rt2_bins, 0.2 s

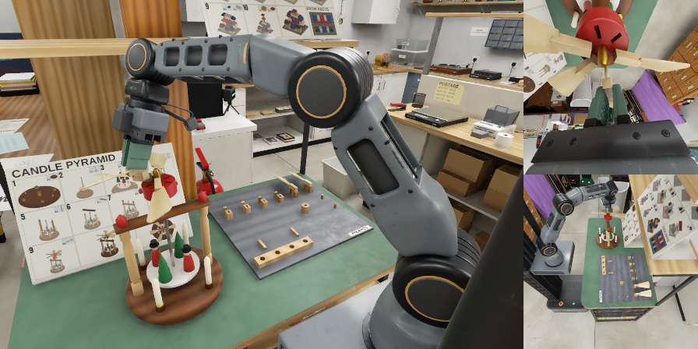R 475 357 366, -17 35 -92, -94 -35 4, 11. Base. Camera -103 389 622, 78 -42 -47, -47 -88 2

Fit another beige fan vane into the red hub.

0 128 128 124 128 128 128 255 128 128 128
